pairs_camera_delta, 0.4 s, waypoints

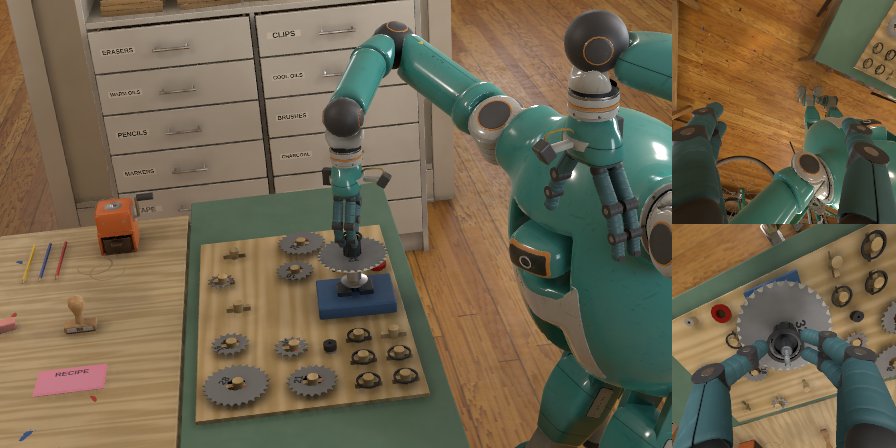R 29 18 1938, 7 89 44, -24 45 -86, 35, tips 0 -26 145, 12 26 147, -12 26 146. L 314 -2 1277, 7 88 47, -42 -40 81, 126, tips 0 75 145, 12 -74 147, -12 -74 147. Base. Camera 1092, -7 -88 -47

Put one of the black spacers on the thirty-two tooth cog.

R: position x=+1 y=+2 z=-2 grip=-14 thumb thumb_x=+0 thumb_y=+5 thumb_z=-2 index index_x=+0 index_y=-4 index_z=-1 middle middle_x=+0 middle_y=-5 middle_z=-1 | L: position x=+0 y=+0 z=+0 rotation rx=+0.1 ry=+0.0 rz=+0.0 | base forward=+0 left=+0 turn_left=+0.0
